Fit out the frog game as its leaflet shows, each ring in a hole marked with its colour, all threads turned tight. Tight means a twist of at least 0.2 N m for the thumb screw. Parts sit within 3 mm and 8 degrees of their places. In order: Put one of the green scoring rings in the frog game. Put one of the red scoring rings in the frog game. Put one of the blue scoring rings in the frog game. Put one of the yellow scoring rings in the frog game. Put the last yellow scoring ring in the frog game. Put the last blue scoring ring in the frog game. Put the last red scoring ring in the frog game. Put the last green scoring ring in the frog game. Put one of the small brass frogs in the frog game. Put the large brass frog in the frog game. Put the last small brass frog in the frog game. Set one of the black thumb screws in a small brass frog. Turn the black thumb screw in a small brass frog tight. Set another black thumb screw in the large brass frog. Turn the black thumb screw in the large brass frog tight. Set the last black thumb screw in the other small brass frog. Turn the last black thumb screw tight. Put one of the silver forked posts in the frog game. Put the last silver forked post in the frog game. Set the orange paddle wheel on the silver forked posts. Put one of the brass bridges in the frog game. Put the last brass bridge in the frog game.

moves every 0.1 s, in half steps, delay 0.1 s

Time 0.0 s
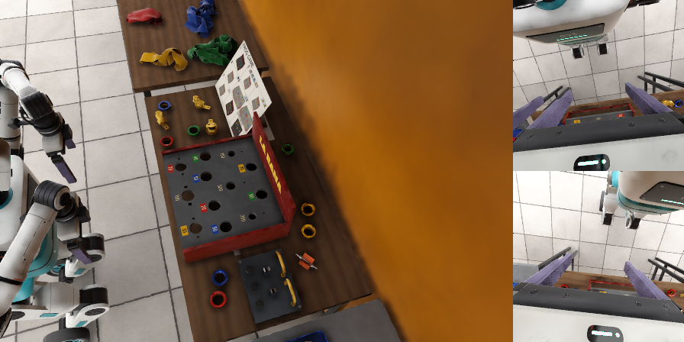C556 R390768364500600500473500596128e365723297 L367756424500600500472500596128e319711477

hold
R500496500 L500496500
R500486500e500486500 L500486500e500486500
R500474500e500472500 L500474500e500472500
R500462500e500462500 L500462500e500462500
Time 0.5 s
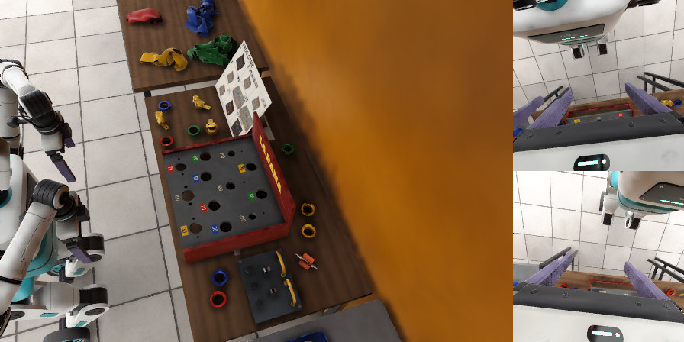C556 R390766364500600500473500596128e365721297 L367753424500600500473500596128e319710477

R500452500e500458503 L500452500e500460497
R500452500e500458503 L500452500e500458497
R500456500e500460500 L500456500e502460499
R500458500e500460500 L500460500e500460500
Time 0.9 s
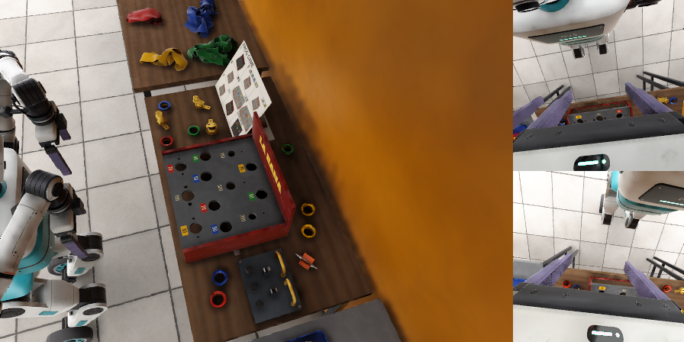C556 R390756364500600500473500596128e365712297 L367743424500600500473500596128e319701477

R500460500e500460500 L500460500e500460500
R500460500e500460500 L500460500e500460500
R500460500e500460500 L500460500e500460500
R500462500e500460500 L500462500e500460500
